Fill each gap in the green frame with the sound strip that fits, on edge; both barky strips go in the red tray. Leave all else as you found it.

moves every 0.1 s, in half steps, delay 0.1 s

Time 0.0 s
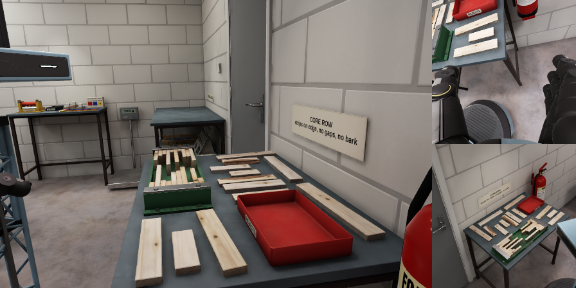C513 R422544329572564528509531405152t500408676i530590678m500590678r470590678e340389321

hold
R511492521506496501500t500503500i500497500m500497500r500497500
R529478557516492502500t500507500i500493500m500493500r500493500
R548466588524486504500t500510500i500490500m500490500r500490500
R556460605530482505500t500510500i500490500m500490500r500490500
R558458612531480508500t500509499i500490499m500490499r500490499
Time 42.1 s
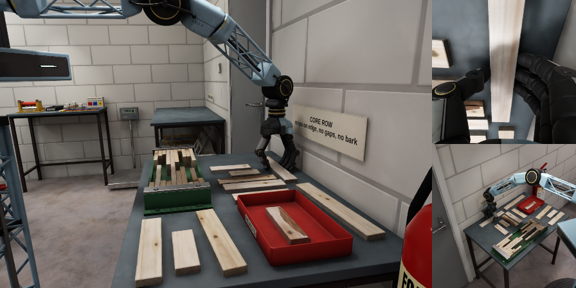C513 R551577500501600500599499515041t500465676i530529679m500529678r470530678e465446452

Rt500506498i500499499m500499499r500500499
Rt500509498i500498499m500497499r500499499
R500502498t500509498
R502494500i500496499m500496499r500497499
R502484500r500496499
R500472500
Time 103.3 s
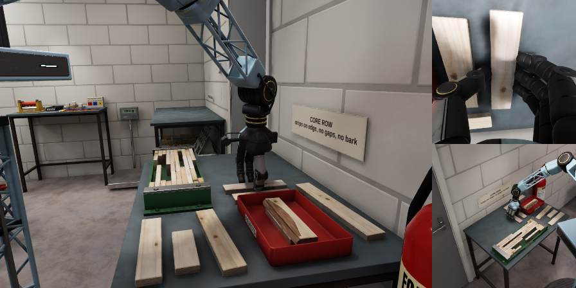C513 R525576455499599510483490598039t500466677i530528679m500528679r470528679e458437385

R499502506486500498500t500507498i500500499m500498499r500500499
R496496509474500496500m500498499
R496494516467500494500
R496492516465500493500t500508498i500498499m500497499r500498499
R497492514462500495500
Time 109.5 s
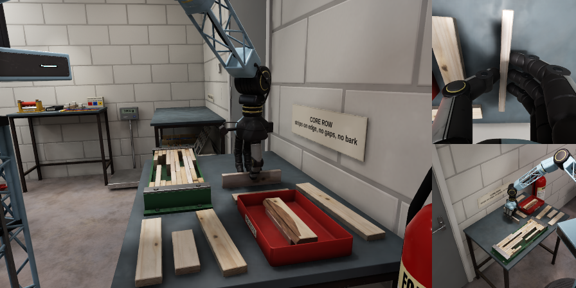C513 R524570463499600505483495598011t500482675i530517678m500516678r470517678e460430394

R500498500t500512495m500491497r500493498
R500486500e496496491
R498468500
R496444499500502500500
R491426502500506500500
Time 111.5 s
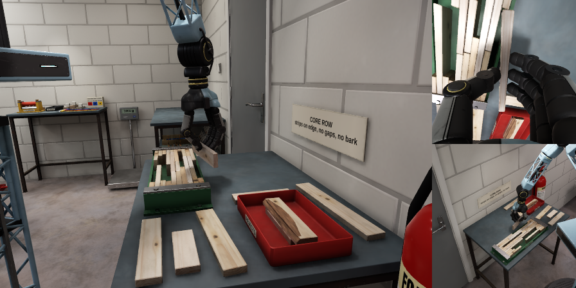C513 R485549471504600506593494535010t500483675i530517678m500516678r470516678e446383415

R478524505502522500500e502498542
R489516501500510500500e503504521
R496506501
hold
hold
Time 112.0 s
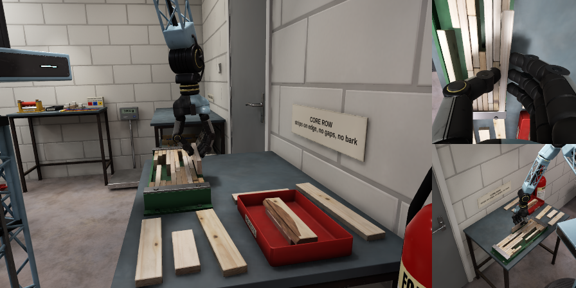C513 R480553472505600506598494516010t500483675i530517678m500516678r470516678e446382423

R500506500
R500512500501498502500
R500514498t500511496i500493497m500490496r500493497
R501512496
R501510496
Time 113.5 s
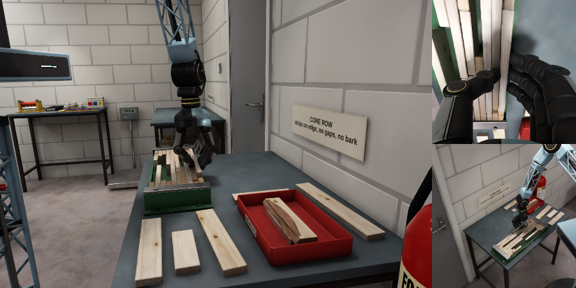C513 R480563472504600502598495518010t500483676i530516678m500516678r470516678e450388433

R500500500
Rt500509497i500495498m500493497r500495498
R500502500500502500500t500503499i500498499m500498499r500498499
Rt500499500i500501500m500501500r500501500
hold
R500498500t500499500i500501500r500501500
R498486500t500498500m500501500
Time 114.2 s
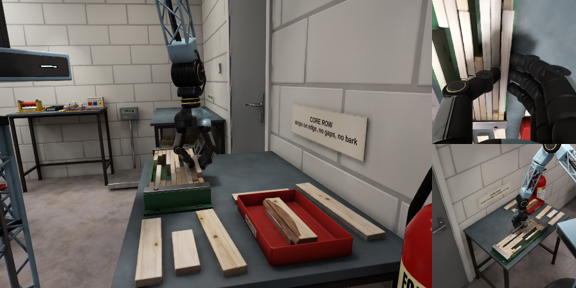C513 R480564472504600502598495517012t500482676i530518678m500518678r470518678e450388433

R500472500t500496500i500503500m500503500r500503500
R500458500t500492500i500506500m500507500r500506500
R500456498t500490500i500510500m500509500r500510500
R500470498t500488500i500511500m500511500r500511500e489482477
Rt500488500i500512500m500511500r500512500
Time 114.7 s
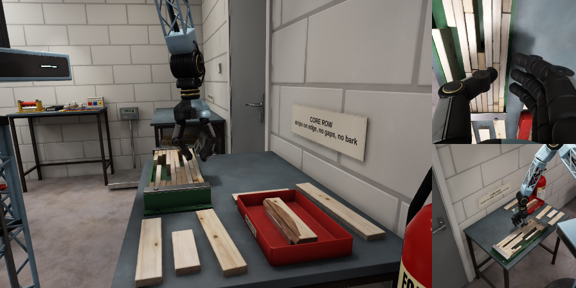C513 R480556472505600502598495517025t500475676i530524678m500524678r470523678e447383430

R500500500t500490500i500509500m500509500r500509500
hold
hold
hold
R529506483500484500500t500497500i500502500m500503500r500502500
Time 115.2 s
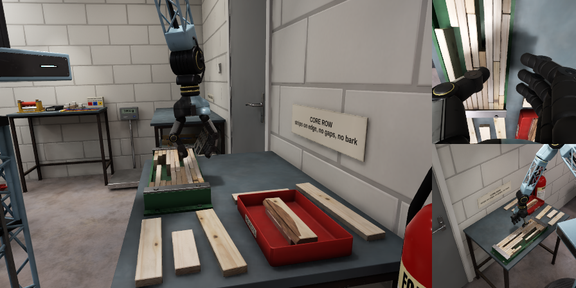C513 R480555472504600502598495517050t500462676i530536678m500535679r470536678e447382428

R558512467500466500500t500494500i500506500m500506500r500506500
R569512458500450498500t500491500i500509500m500509500r500509500
R563506462500438498500t500489500i500511500m500511500r500511500
R555502469500432498500t500488500i500511500m500512500r500512500e511548406
R553502468502432499500t500488500i500512500m500512500r500512500e509550409
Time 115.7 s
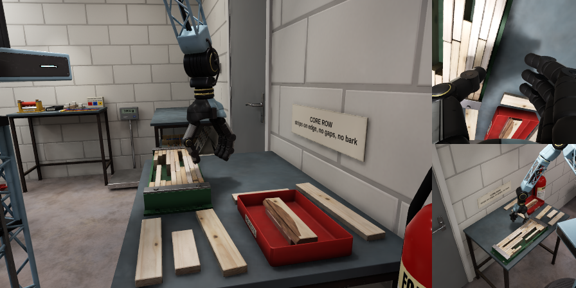C513 R492557465504600503587495549066t500455676i530544678m500544679r470544678e450391412

R554502466502434499500t500487500i500512500m500512500r500512500e506548421
R551500472503434497500t500489500i500510500m500510499r500510500e504554420
R550500474501434496500e502562420
R551500470500436498500
R551502470502436499500m500501500
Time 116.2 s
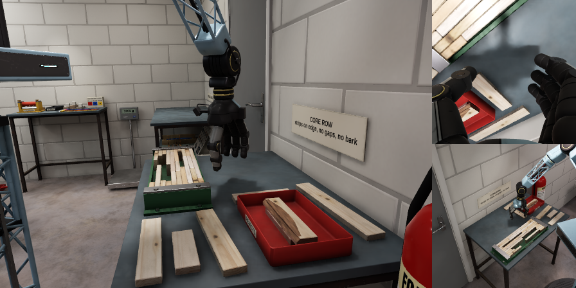C513 R506557457503600506543493590098t500439676i530560678m500560678r470560678e452406390

R552504472502436499500
R553514470502442499500
R555528471500456498500e510570476
R553544470500470498500e514572487
R548550475500480500500e515566500
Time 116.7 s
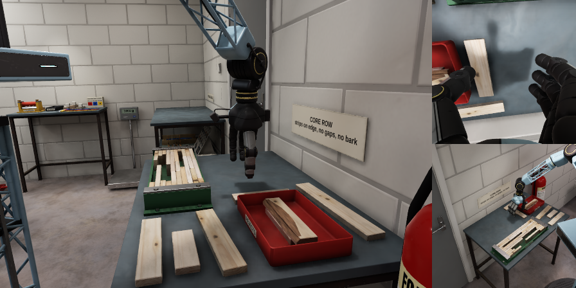C513 R519560448499600508492492599101t500437676i530561678m500561678r470561678e453422379

R535544482500490498500
R517524492
hold
hold
hold
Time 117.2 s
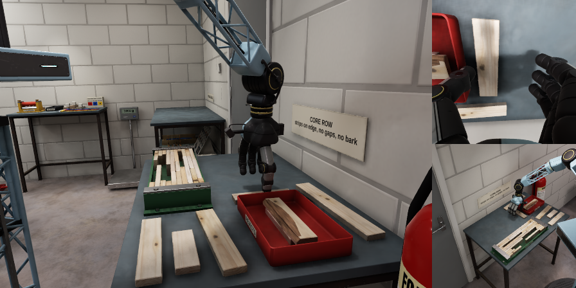C513 R527568444499600509482491598101t500437676i530561678m500561678r470561678e455432379

R500510500
R500520502
R500526502
R502524500
hold
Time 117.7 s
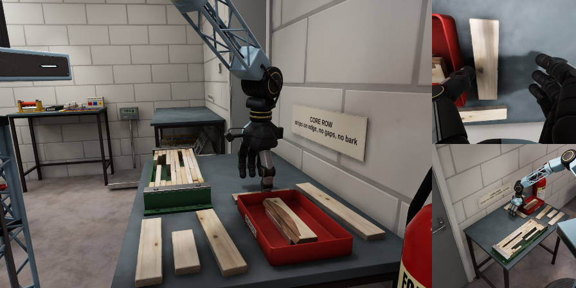C513 R527572445499600508483491598101t500437676i530561678m500561678r470561678e455434380

R500504500
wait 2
Rt500502500i500498500m500498500r500498500
R500500502t500506500i500495500m500495500r500495500
Rt500509500i500492500m500491500r500492500
R499500504t500511500i500490500m500489500r500490500
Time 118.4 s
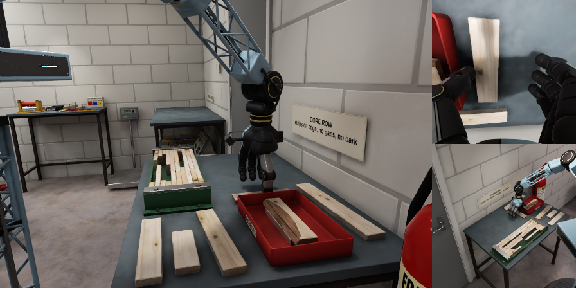C513 R527573445499600508483492598097t500439676i530559678m500559678r470559678e456435380

Ri500489500m500488500r500489500
R499500504t500506500i500488500m500489500r500488500
R500500502502500500500t500506500i500488500m500489500r500488500
R500500502t500508500i500490500m500490500r500489500
R500500502t500510500i500495500m500495500r500495500
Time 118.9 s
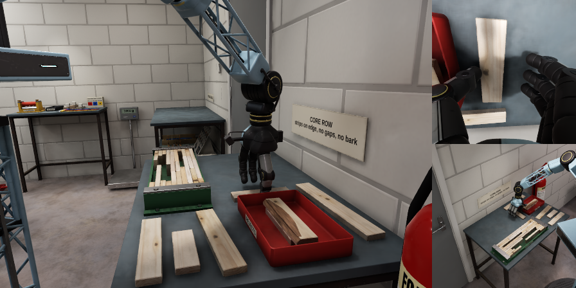C513 R527573445499600509483491598068t500450676i530541678m500541678r470541678e456436380

R499500504t500501500i500499500m500499500r500499500
R499500504t500504499i500497499m500497499r500497499
Rt500509498i500493499m500494499r500494499
R500500502502498500500t500514498i500491499m500491499r500491499
R499500504t500510498i500494499m500494499r500494499
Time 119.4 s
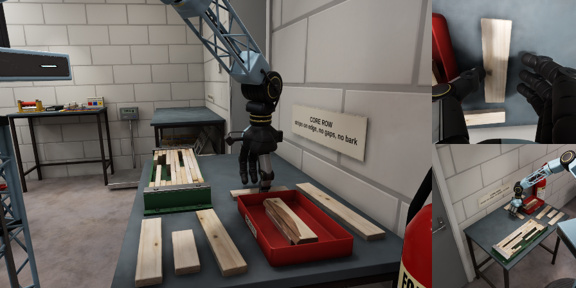C513 R527574446499600509483491598055t500457675i530536678m500536677r470536678e456436381

Rt500500501i500504501m500503501r500503501
R499500504
Rt500495502i500505501
R499502504
R500502502502502500500t500497501
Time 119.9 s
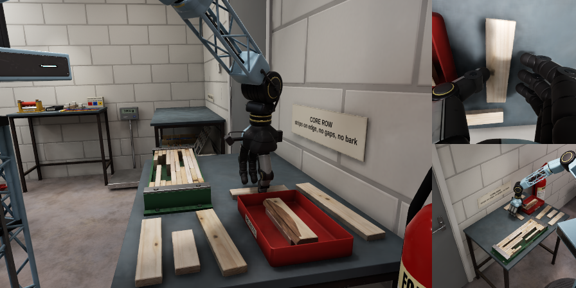C513 R527574447499599510482490598049t500463675i530535678m500535678r470535678e456436381

hold
R501508490
R503514480
R502516482
R502510492t500501500
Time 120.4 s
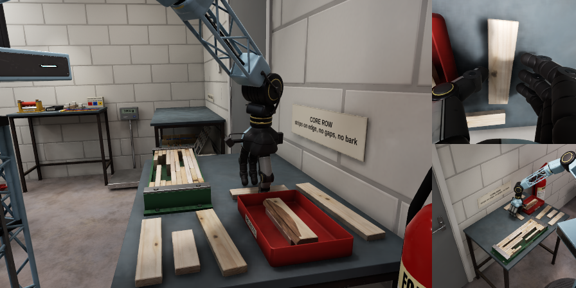C513 R527575445499599511483489598052t500460676i530536678m500536678r470536678e456437380

hold
hold
R500504498500502500500t500504500i500496500m500496500r500496500e498508493
R500502498500504500500t500507500i500493500m500493500r500493500e496508491
Rt500510500i500490500m500490500r500490500e499506496
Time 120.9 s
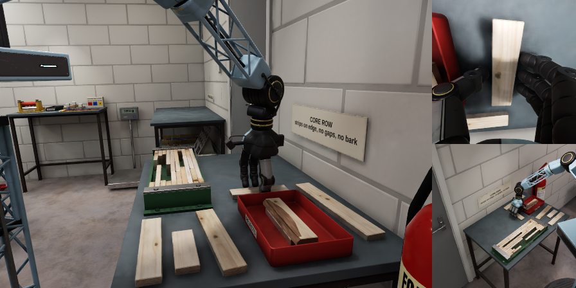C513 R527576444499599510483490598050t500462676i530535678m500535678r470535678e456438379

Rt500512500i500489500m500489500r500489500
Rt500501500i500499500m500499500r500499500
R500502502498500500500t500504498i500499499m500500499r500499499
R499500506486500498500t500507497i500498498m500499498r500498498
R498496510474500496500t500509497i500496498m500497498r500496498
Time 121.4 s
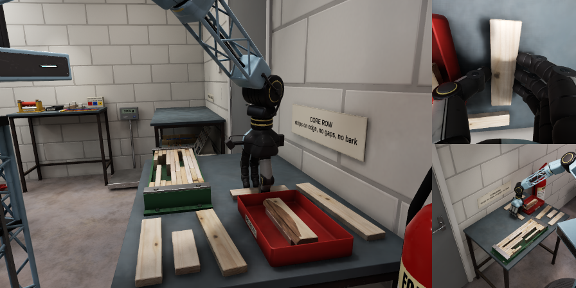C513 R527576444499600509485491598040t500466677i530529679m500529679r470529679e456438379

R497492514467500494500i500496499m500496499
R496492516464500495500
R496494516462500495500
R498494514462500495500i500496499
R498494514462500495500
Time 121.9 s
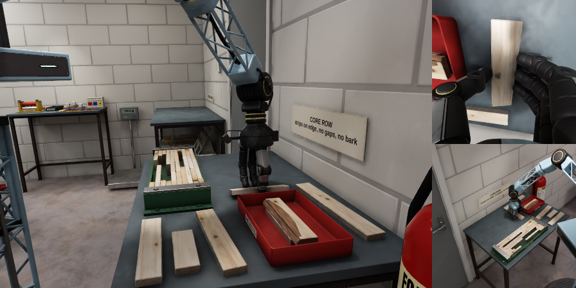C513 R527574447503598482485518597038t500468675i530529678m500529678r470528678e462429401

R498496514463500493500
R498500514463500493500t500503500i500499500m500498500r500498500e512514600
R498500514462500495500e508522597
R498502514462500495500t500504499i500498500m500498500r500498500e506530598
R497504514461500492500t500506499e502536598
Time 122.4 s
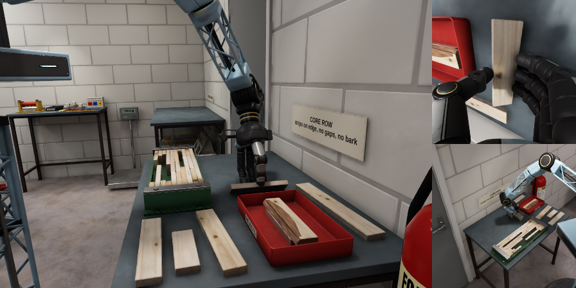C513 R526573450507587452487548586034t500469675i530527677m500527677r470527677e465429426

R497506514461500492500t500506499i500497500m500497500r500497500e498544597
R497506512464500495500t500506499
R498506508476500496500t500506499i500497500r500497500
R500504502t500507498
hold
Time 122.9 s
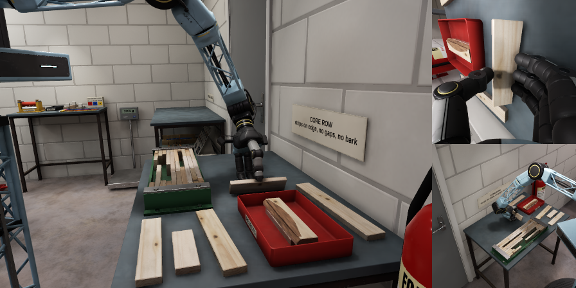C513 R526573453511569429489572569032t500470675i530526678m500526678r470525678e465438447

Ri500496499m500497499r500496499
R500504498500500500500t500505499i500497499r500497499
R500502500508500502500t500502500i500499500m500499500r500499500
R499498504516500502500t500499500i500501500m500501500r500501500
R498496508522500503500
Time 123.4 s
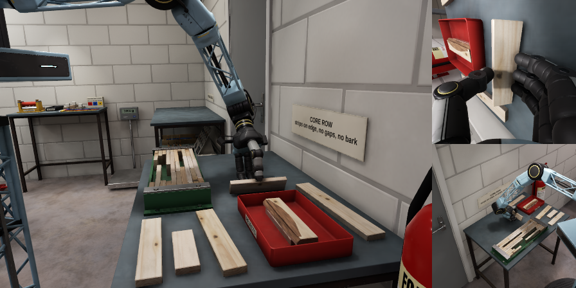C513 R526573453511572431489570571032t500470676i530526678m500525678r470525678e465436445

R497494512528500505500i500502500m500502500r500502500
R497492514532500506500t500500499i500502500m500502500r500502500
R497490512536500505500i500502500m500502500r500502500
R498490510536500505500t500501500i500502500m500502500r500502500e498474411
R498488508537500507500t500501500e496480408
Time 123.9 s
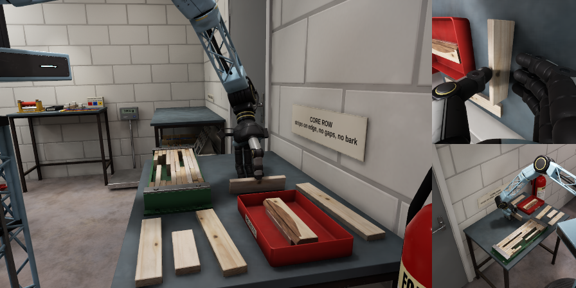C513 R525571456508586449487552585037t500467675i530528678m500528678r470528678e465429433

R500484506535500507500e492480411
R500480498535500507500
R503482480537500507500
R508490461540502506500i500501500m500501500r500501500
R509506457544502507500
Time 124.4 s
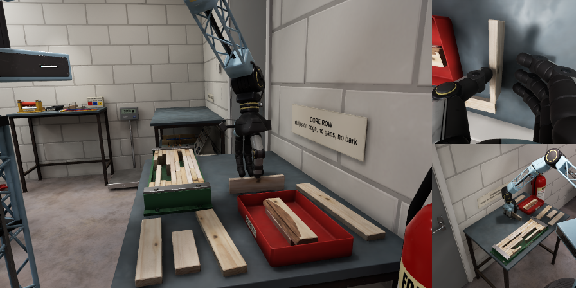C513 R525568457503597478484523596038t500468675i530529678m500529678r470529678e462424409

R504518468542500506500r500501500
R502516482528500505500t500500501
R501506494512500501500
hold
hold
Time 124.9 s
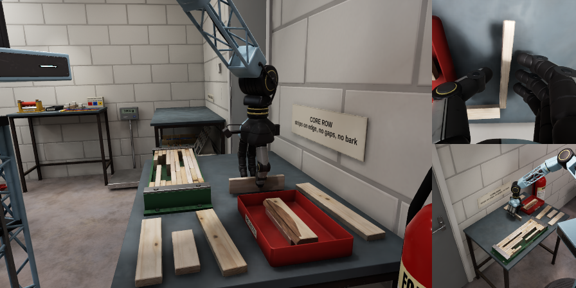C513 R526570451500600505485495599039t500468676i530530678m500530678r470530678e458431387

hold
hold
Rt500504500i500496500m500496500r500496500
Rt500506500i500495500m500495500r500495500
Ri500495500m500495500r500495500
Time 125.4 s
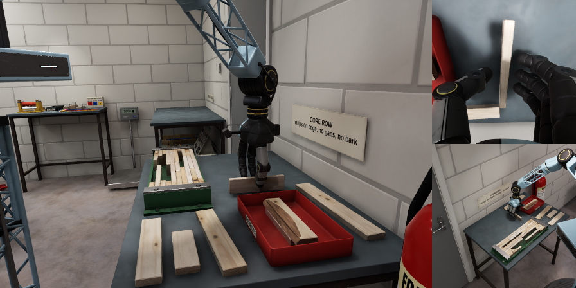C513 R526570451500600505485495599037t500468676i530529678m500529678r470529678e458431386

Rt500506500i500495500m500495500r500495500
Rt500506500i500495500m500495500r500495500
Rt500506500i500495500m500495500r500495500
Rt500506500i500495500m500495500r500495500
Rt500506500i500495500m500495500r500495500
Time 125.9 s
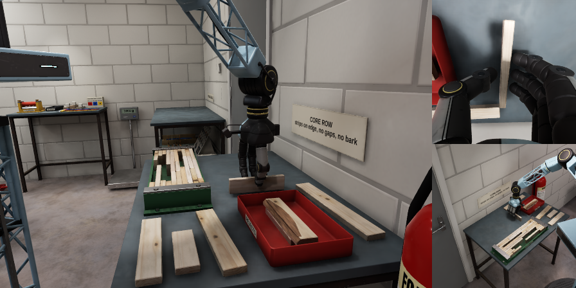C513 R526570451500600505485495599021t500477676i530522678m500521678r470521678e458431387

Rt500506500i500495500m500495500r500495500
Rt500506500i500495500m500495500r500495500
Rt500501500i500499500m500499500r500499500
Rt500506497i500497498m500497498r500497498
Rt500511494i500495497m500495497r500495497
Rt500515493i500493497m500493497r500493497
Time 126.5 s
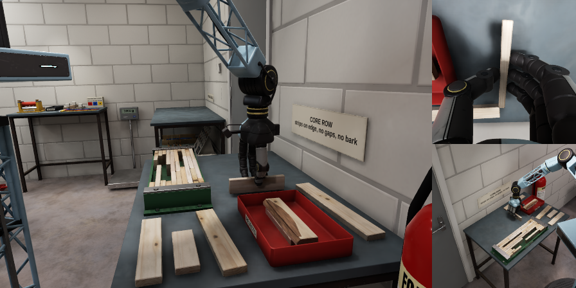C513 R526570451500600505485495599012t500482677i530517678m500517678r470517679e458431387

R500490500
R500476500t500512495
R498454500e491474487
R494434500500502500500
R483422502500512502500
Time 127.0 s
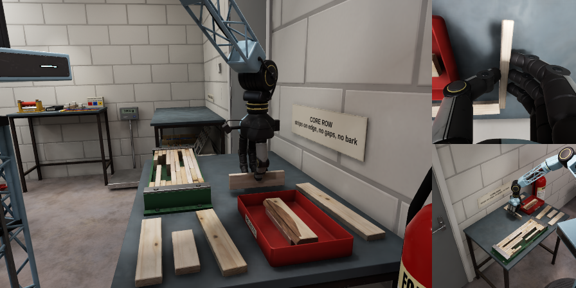C513 R526565451500600505485495599010t500483675i530517678m500517678r470517678e457427385

R463422507500524502500
R439440511501538502500e473424493
R418466512501550502500e475428500
R407488516501560504500e478432513
R402496521501562504500e481434524
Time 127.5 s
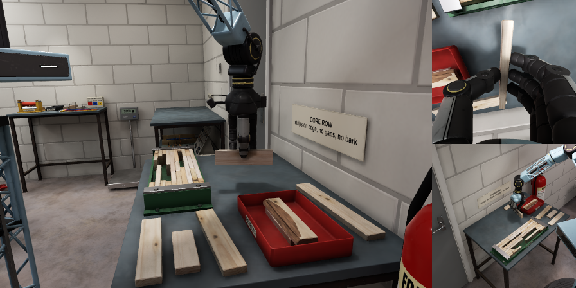C513 R514549453501600505511495599010t500483675i530517678m500517678r470517678e450409384

R400500520501562504500e481434532
R403500517501562502500e481432541
R405500515501562502500e481436549
R407500516503560503500
R411498517503558503500
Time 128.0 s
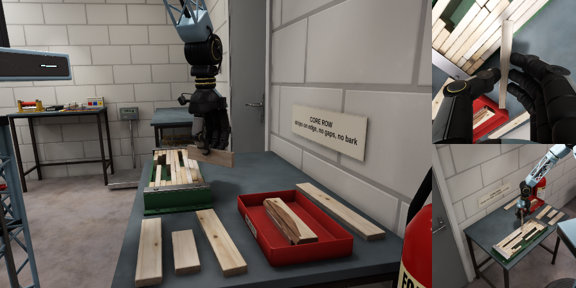C513 R489549458502600506563494578010t500483675i530517678m500517678r470517678e445390394

R416498516501554502500
R417500516501552502500
R426504514501548502500e483458584
R437506511501540502500
R449510508501536502500e489478576
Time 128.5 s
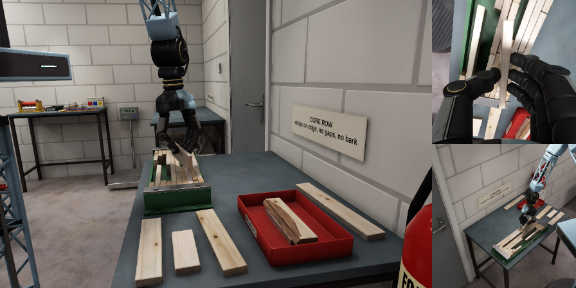C513 R467549463504600507592493539010t500483675i530517678m500517678r470517678e440375416

R461516507500528502500e499494562
R474524506500520502500e504504559
R487520503500510500500e504508542
Re501504519
hold
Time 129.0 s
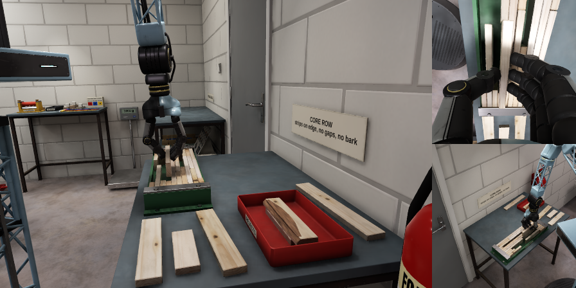C513 R458554465505600507598494517010t500483675i530517678m500517678r470517678e440373433

hold
R499506498
R498512500
R499514498
R500512498e510514492
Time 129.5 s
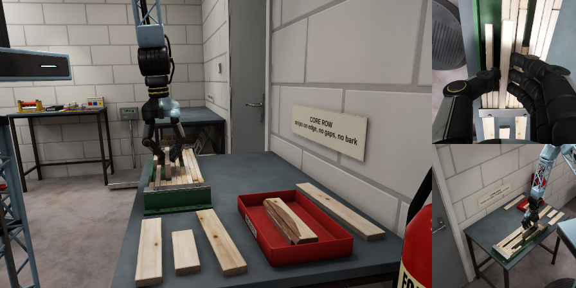C513 R458555464505600507598494517010t500483675i530517678m500517678r470517678e440374436

R499510496e512514478
R500510494498500500500e511514480
R500510498496500499500e509512498
R501512504494500499500e509512513
R501518504494500499500e513518516
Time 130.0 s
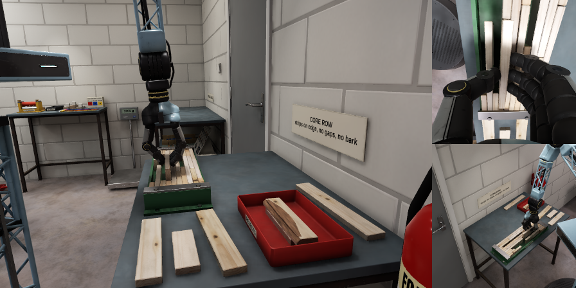C513 R458558464505600505598494517010t500483675i530517678m500517678r470517678e443377433

R500524502494500499500e516526510
R500524502496500499500e516524504
R500518502e512520501
Re506510500
R500502500
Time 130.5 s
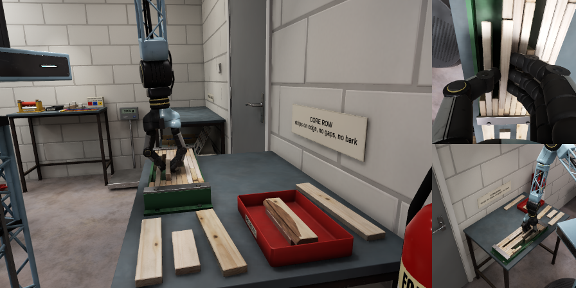C513 R458563464506600501598494518010t500483675i530517678m500517678r470517678e446382436

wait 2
Rt500506498i500496499m500496499r500496499
Rt500501500i500499500m500499500r500499500
Rt500499500i500501500m500501500r500501500
R500498500
R500484500t500499500i500501500m500501500r500501500e488482507
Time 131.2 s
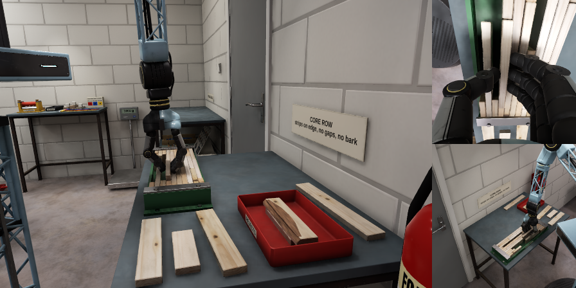C513 R458564464506600501598494518013t500482676i530518678m500518678r470518678e447383436

R498470500i500501500m500501500r500502500e479470511
R498458500t500495500i500505500m500505500r500505500e471460509
R500458500t500490500i500508500m500508500r500508500e471462499
R500472500t500488500i500511500m500511500r500511500e481476495
Rt500487500i500512500m500512500r500512500e495492497
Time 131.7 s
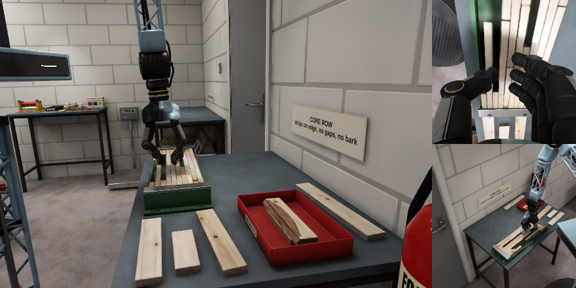C513 R458556465506600501598494518021t500477676i530522678m500522678r470522678e441375437

Rt500488500i500511500m500511500r500511500
Ri500507500m500507500r500507500
hold
R500496498t500499500i500499500m500500499r500500499
R507476498501500496500t500497500i500503500m500503500r500503500
